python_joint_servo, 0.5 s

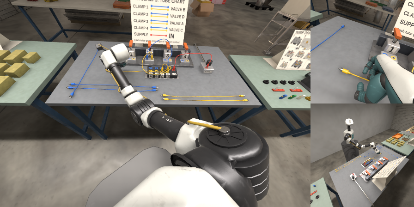R joints 54 -3 68 -10 -75 45, 726 -210 49, 24 31 -92, 80 -60 0, 13, tips 18 27 107, 17 67 108, 6 43 74, -10 40 66, -21 39 60. Torso joints 266. Base. Camera 103 -49 503, 43 -38 -82, -59 -80 6
arm.servo_j([0.949, -0.054, 1.194, -0.175, -1.302, 0.786])
arm.gripper.move(0.013)
arm.move_thumb(0.018, 0.027, 0.107)
arm.move_index(0.017, 0.067, 0.108)
arm.move_middle(0.006, 0.043, 0.074)
arm.move_ring(-0.010, 0.040, 0.066)
arm.move_little(-0.021, 0.039, 0.060)
torso.move(0.266)
base.move(0.000, 0.000, 0.000)

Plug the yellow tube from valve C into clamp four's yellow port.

arm.servo_j([0.962, -0.035, 1.111, -0.161, -1.218, 0.872])
arm.move_thumb(0.017, 0.027, 0.107)
arm.move_index(0.018, 0.067, 0.108)
arm.move_middle(0.006, 0.044, 0.074)
